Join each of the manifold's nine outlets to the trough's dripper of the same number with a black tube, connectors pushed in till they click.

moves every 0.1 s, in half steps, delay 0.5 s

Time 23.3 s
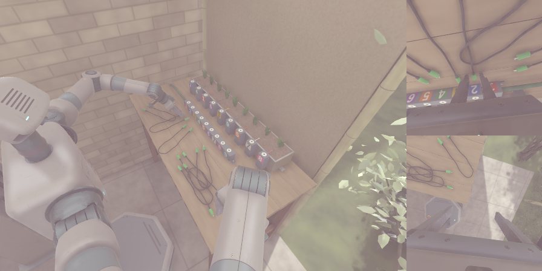C546 R517663301500600500559500420128e485590222 L459722504547585525453501588031e343653495

hold
hold
hold
L498496500
L498492500
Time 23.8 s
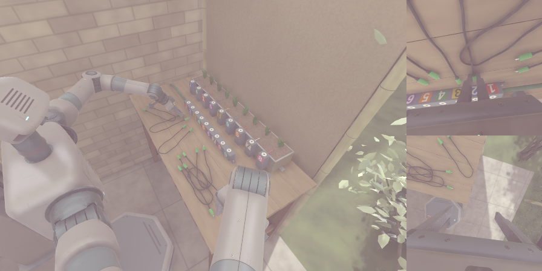C546 R517663301500600500559500420128e485590222 L459723504547585525453500588012e343654495

L498484500
L500476500496496497500
L500466500489486494500
L500460500478474488500
L500452502461458479500
L501448506444442471500
L502446509431432467500
L506446511421428465500e466498498
L507448516414426468500e470496498
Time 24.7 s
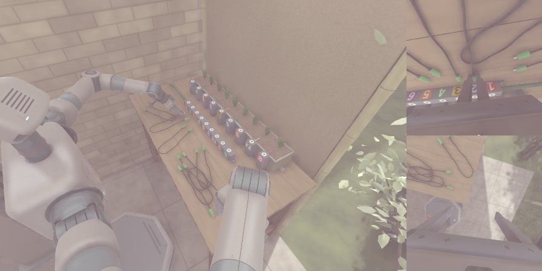C546 R517663301500600500559500420128e485590222 L459719504548585524450504586012e342652495

L510450520410426471500
L513454527407428475500
L516458534406430478500
L517468538404434482500
L521476541401436488500
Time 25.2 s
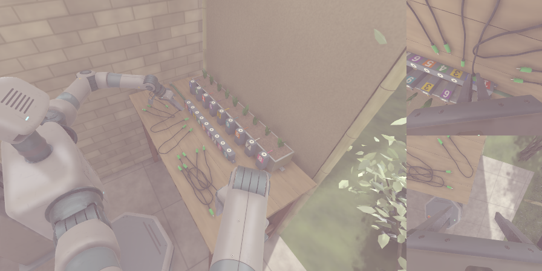C546 R517663301500600500559500420128e485590222 L460710505557581512426544551012e335652495

L523484543398438491500
L523492543397440497500
L523500543396442501500
L521504541400446504500
L518506536409454507500
